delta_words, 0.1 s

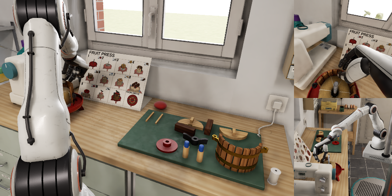R -406 411 1085, -41 90 16, 34 -1 94, 15, tips 21 46 177, 34 82 178, 9 83 178, -14 60 81, -31 59 73. Base. Camera 582, 1 42 91, 100 -3 0

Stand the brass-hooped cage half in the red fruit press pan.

R right 16 up 25 near 11 tipright 1 open 13t500496499i500510500m500508500r500497509l501497508 B500500500
